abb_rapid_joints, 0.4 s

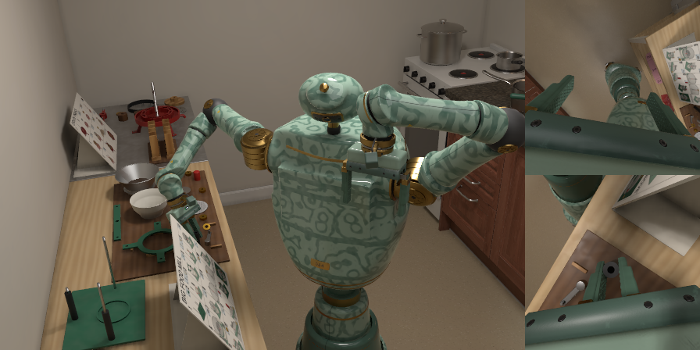R joints 84 125 -117 117 -93 71 -130, 122 -476 104, 1 42 -91, 100 -2 0, 19. L joints 163 43 -119 102 -88 126 -173, 356 232 545, 7 0 -100, 0 -100 0, 110. Torso joints 385. Base. Camera 1330 595 1168, -74 -48 -47, -52 85 -6
T_ROB_R: MoveAbsJ [83.5,125.4,-116.9,117.2,-92.5,71.3,-130.3], vmax, fine, tool0;
T_ROB_R: g_MoveTo 19.0;
T_ROB_L: MoveAbsJ [162.6,43.5,-118.7,102.0,-88.3,125.6,-172.8], vmax, fine, tool0;
T_ROB_L: g_MoveTo 110.0;
Set_torso [384.7];
Set_base [0.0,0.0,0.0];

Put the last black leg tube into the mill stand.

T_ROB_R: MoveAbsJ [81.2,129.8,-104.3,120.3,-91.4,81.2,-128.6], vmax, fine, tool0;
T_ROB_R: g_MoveTo 0.0;
T_ROB_L: MoveAbsJ [162.4,43.5,-118.7,102.1,-88.2,125.3,-172.6], vmax, fine, tool0;
Set_torso [386.2];
